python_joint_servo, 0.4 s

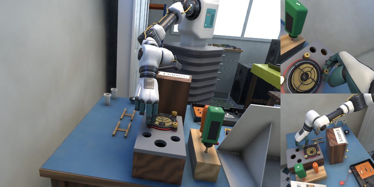R joints 13 56 65 43 -52 17, 428 -691 140, 0 0 -100, 83 -56 0, 11, tips 14 34 123, 24 61 125, 6 61 125, -10 40 64, -21 39 58. Torso joints 440. Base. Camera 878 -1057 456, -76 54 -36, 55 83 7
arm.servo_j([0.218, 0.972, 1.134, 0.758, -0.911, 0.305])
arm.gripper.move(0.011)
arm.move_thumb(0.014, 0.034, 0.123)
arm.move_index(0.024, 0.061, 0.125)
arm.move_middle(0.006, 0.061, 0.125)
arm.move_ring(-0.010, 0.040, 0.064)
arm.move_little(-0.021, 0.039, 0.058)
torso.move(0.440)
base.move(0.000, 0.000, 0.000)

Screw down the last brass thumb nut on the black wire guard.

arm.servo_j([0.433, 0.760, 1.013, 0.113, -1.241, 1.078])
arm.gripper.move(0.000)
arm.move_thumb(0.017, 0.048, 0.119)
arm.move_index(0.023, 0.053, 0.123)
arm.move_middle(0.005, 0.053, 0.122)
arm.move_ring(-0.010, 0.040, 0.060)
arm.move_little(-0.020, 0.040, 0.055)
